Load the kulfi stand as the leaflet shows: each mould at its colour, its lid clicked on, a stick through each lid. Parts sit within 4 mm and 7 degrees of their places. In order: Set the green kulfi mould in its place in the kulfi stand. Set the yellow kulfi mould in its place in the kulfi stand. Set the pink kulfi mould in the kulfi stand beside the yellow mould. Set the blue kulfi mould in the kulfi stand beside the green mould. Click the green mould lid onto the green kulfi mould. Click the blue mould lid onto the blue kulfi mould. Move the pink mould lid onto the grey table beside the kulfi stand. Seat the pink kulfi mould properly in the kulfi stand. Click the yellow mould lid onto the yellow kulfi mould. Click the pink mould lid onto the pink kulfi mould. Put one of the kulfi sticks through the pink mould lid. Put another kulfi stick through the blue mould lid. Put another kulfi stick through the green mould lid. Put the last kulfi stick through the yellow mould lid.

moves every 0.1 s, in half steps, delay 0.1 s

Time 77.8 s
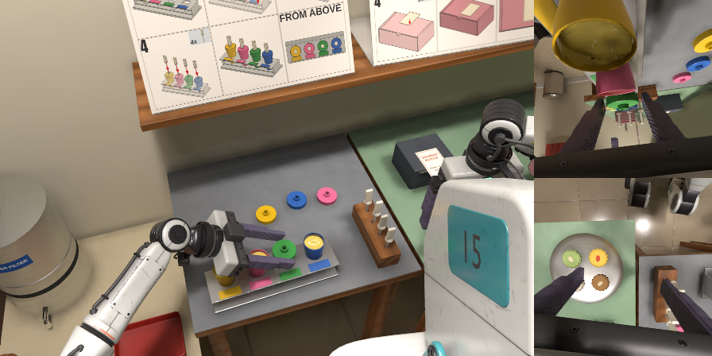C548 R584688390500600500400500493128e648637354 L496705387580557520476499597059e410672306

hold
hold
hold
hold
hold
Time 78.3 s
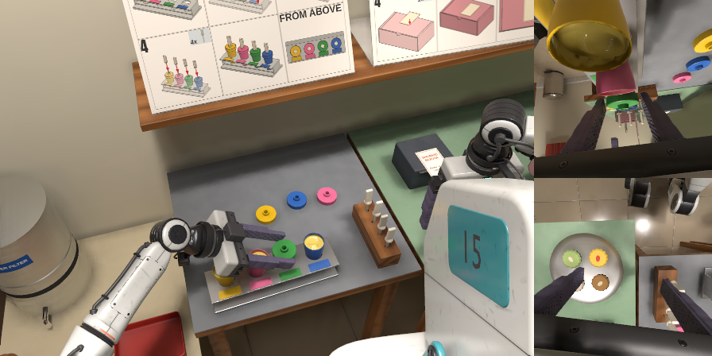C548 R584688390500600500400500493128e648637354 L496705387580557520476499597059e410672306

hold
hold
hold
hold
hold
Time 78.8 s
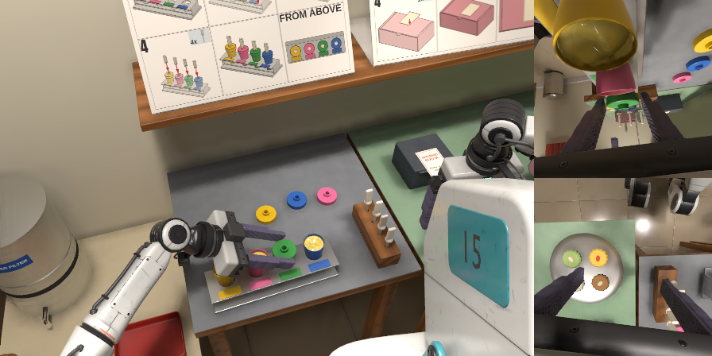C548 R584688390500600500400500493128e648637354 L496705387580557520476499597059e410672306

hold
L500500500500500500460
L500500500500500500460
L500500500500500500460
hold
